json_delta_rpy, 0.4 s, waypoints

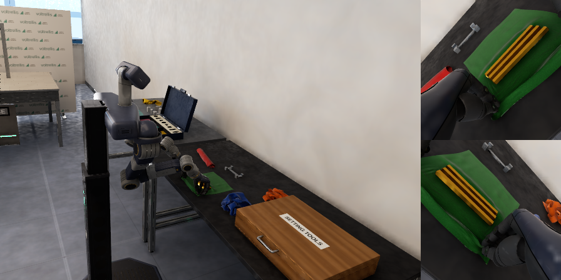R 418 -92 865, 1 -1 -100, 97 25 0, 0, tips 16 39 125, 22 51 126, 3 47 125, -13 47 122, -27 49 109. L 408 112 866, 0 0 -100, -99 15 0, 0, tips 14 -45 125, 21 -49 125, 7 -49 126, -13 -47 122, -28 -49 110. Base. Camera -312 -1577 1799, 43 83 -35, 90 -43 8

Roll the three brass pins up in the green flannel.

{"right": {"position": {"x": 0.7, "y": -0.1, "z": -1.0}, "rotation": {"roll": 0.1, "pitch": 0.6, "yaw": 0.3}, "thumb": {"thumb_x": 3.8, "thumb_y": 34.2, "thumb_z": -17.1}, "index": {"index_x": -2.9, "index_y": -21.0, "index_z": -10.0}, "middle": {"middle_x": 1.2, "middle_y": -9.4, "middle_z": -4.2}, "ring": {"ring_x": 0.0, "ring_y": 0.7, "ring_z": 0.0}, "little": {"little_x": -0.3, "little_y": 0.3, "little_z": 0.0}}, "left": {"position": {"x": 0.1, "y": 0.0, "z": -0.7}, "rotation": {"roll": 0.1, "pitch": 0.6, "yaw": 0.0}, "thumb": {"thumb_x": 5.1, "thumb_y": -34.4, "thumb_z": -17.2}, "index": {"index_x": -2.2, "index_y": 20.2, "index_z": -9.0}, "middle": {"middle_x": -1.4, "middle_y": 9.8, "middle_z": -5.3}, "ring": {"ring_x": 0.0, "ring_y": 0.1, "ring_z": 0.0}, "little": {"little_x": 0.1, "little_y": 0.0, "little_z": 0.0}}, "base": {"forward": 0.0, "left": 0.1, "turn_left": 0.0}}
